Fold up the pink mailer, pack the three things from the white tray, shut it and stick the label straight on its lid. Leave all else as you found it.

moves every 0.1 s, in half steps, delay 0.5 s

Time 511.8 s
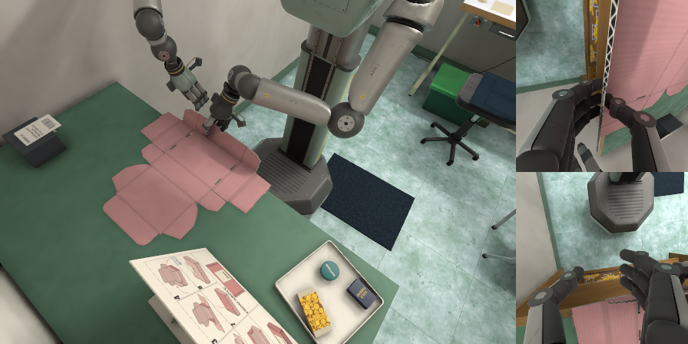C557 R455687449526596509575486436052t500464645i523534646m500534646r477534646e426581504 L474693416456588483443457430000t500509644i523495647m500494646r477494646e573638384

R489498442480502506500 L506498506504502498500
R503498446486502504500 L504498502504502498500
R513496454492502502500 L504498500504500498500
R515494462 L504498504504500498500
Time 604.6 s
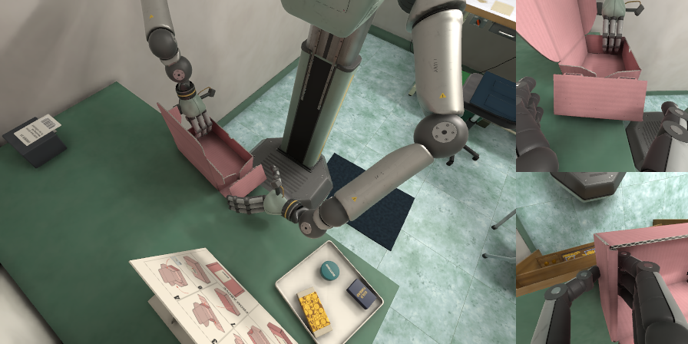C557 R463691415516597484568477430003t500490642i523511646m500511646r477511646e429593491 L511688361431527567570503572126t500593633i523408635m500408635r477408635e610610350

Re498494496 L504422578498488494500t500488507i500512507m500512507r500512507e572472506
L476442601500484498500t500489505i500511505m500512505r500511505e546496513
R500500502500496498500 L447462613500484500500t500489503i500511503m500512503r500511503e506520510
R500502502500492498500 L418484606i500503501r500508502e458540503
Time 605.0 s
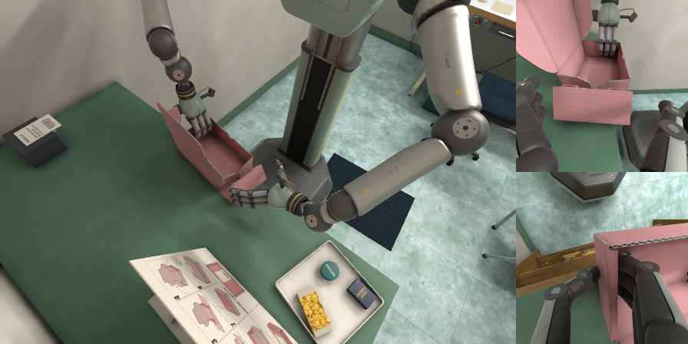C557 R463691415516597484568477430003t500490642i523511646m500511646r477511646e429593491 L516676363433532567571502570126t500588638i523415639m500413639r477414639e620601346

R500502500498488500500 L400496594t500496501i500503500e422548500
R500500500498486500500 L394502589i500502500e404550504
R500500502500488500500 L398508586t500501500r500502500e400550510
R500500504500492500500 L406516582500498500500t500499502i500505501m500503501r500504501e402548518
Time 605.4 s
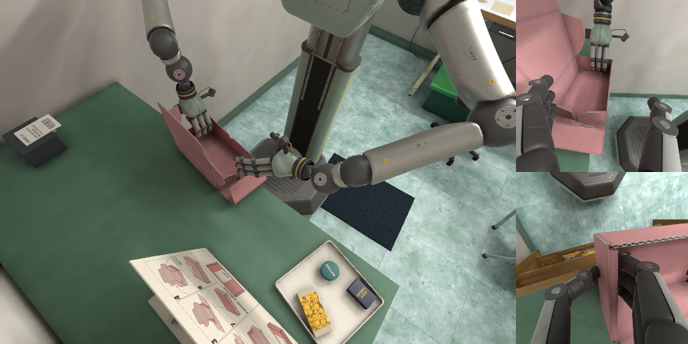C557 R463691416517597484569477431003t500490642i523511646m500511646r477510646e428592491 L511664383427535559564501577126t500575644i523428646m500427646r477427646e630599348

R502500504500494500500 L412522578t500501500i500501500m500499500r500501500e403546526
R502500502 L423528564t500497500i500501500m500501500r500501500e415540530
L437532553t500491502i500503501m500503501r500503501e427534532
Rt500514494i500486493m500487494 L461526535t500486503i500506502m500507502r500506502
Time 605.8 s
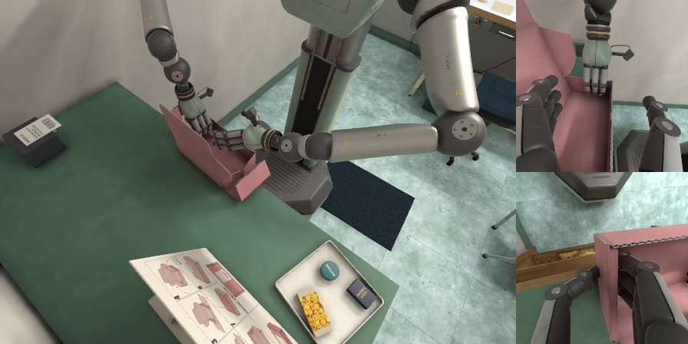C557 R463692415518597485574476437003t500490642i523511646m500511646r477510646e429592490 L491664400427534559563500578121t500571645i523431647m500432646r477431647e617607348

L484514514t500501499i500498500m500499500r500498500
L498506502m500497499
L502500502
Li500497499r500498499
